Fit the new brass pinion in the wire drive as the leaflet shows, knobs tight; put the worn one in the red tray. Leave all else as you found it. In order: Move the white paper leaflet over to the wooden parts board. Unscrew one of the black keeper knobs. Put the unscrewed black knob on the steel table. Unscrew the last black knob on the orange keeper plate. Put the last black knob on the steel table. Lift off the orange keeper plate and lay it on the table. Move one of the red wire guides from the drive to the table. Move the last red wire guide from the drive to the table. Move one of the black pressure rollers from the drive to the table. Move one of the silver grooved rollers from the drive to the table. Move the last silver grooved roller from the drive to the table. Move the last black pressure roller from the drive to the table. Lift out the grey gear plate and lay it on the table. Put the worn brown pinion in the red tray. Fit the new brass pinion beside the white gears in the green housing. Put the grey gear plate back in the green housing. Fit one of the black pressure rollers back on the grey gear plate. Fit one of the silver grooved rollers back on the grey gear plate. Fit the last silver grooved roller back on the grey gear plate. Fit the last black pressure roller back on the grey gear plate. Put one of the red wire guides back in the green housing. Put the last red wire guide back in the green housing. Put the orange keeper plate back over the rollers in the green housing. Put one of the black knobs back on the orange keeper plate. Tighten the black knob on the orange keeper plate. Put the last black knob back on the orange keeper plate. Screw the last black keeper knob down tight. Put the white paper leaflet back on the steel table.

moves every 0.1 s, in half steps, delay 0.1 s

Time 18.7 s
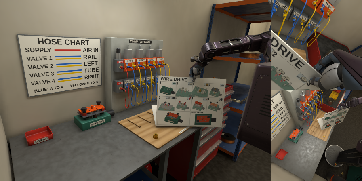C517 R587549475500600500492500600000t512533604i520545605m505545606r491536547l482535542e654492437

R500504537t499506498
R501508542t500505498i499498499r500500501l500500501
R502510543e495524514
R502512543e494526515
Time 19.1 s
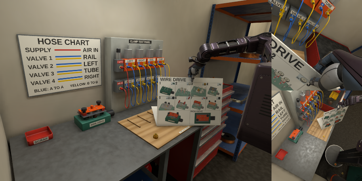C517 R587551482500600500492500600000t511533604i519545605m506545606r491536547l482535543e653494438

R503514540r500500501e492524513
R502512536l501499501e494524512
R500512530e496524511
R501510524t501505499r500500501e494518509
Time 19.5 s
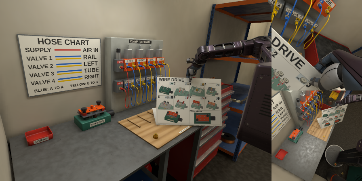C517 R587553491500600500492500600000t511533604i519546605m506545606r491536548l482535544e651499441

R502510519
R500506513
R499504508
R499502506e501512504
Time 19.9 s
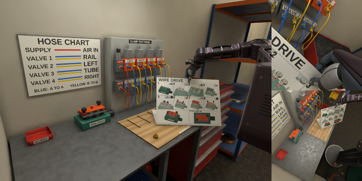C517 R588556495500600500492500600000t512533604i519546605m506545606r492536549l482534544e650501442

R498502501
hold
hold
hold
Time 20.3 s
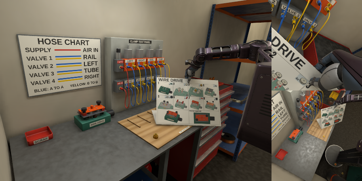C517 R588556497500600500492500600000t512533604i519546605m506545606r492536549l482534544e650503443

Rt501502499i500498500m499498499
Rt500499500i500499500m500499500
Rt500498500i500502500m500502500
Rt500496500i500504500m500504500
Rt500490500i501512500m500513499r500500501l500500501
Rt501481500i500521500m500523498r500498503l500500502
Rt501484500i500516500m500519498l500499503
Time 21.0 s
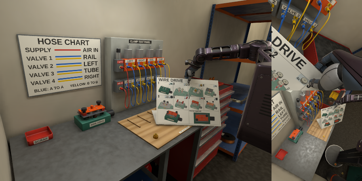C517 R588556496500600500492500600009t511528604i520551605m506550606r492536549l482534544e650503443

Rt501490500i500509500m500510500r500500502
Ri500501500m500501501r500500502
Rl500500501
R500490500r500500502l500500501
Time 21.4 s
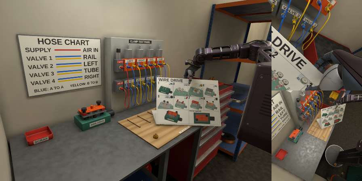C517 R588556496500600500492500600041t512513605i520566605m506567605r492534553l482533547e650503443

R501476502r500500502l500500501
R501458502l500500501
R500446500l500500501
R499444488r500500501l501500501
